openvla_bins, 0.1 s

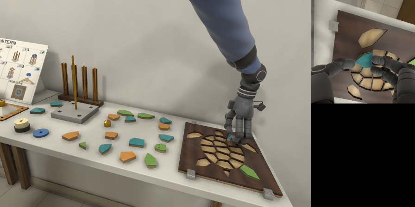R 306 135 716, -12 91 40, -3 39 -92, 39, tips 0 -31 159, 15 30 160, -15 30 160. Base. Camera 409, 11 -91 -39

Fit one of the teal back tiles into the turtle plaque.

128 130 129 128 127 128 40 128 128 128 128 128 128 128 128 128 128 128 128
